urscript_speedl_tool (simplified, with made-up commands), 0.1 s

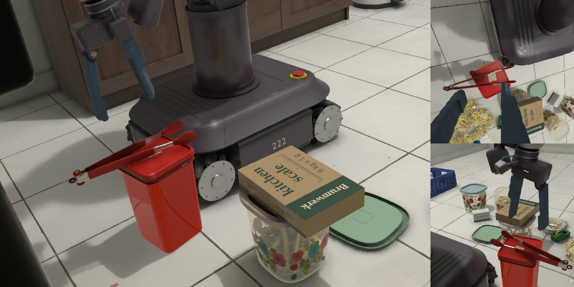R -194 373 884, 18 98 11, 84 -21 50, 90. Camera 729, -7 50 86, 99 13 0

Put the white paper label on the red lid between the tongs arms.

speedl(in_tool([0.004, 0.002, -0.011, 0.00, 0.00, 0.00]), a=5)
rq_move(19)
